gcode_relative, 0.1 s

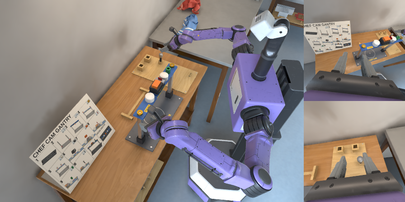R 514 -489 135, 70 -24 -67, -33 -94 -1, 51. L 546 318 406, 52 -57 -64, -74 -67 0, 42. Camera 488 899 1269, 5 -63 -78, -100 -9 1

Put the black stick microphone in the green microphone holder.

T1 G91 G1 X0.0 Y-2.1 Z-2.9 A-0.1 B-0.1 C-0.3 S50.7
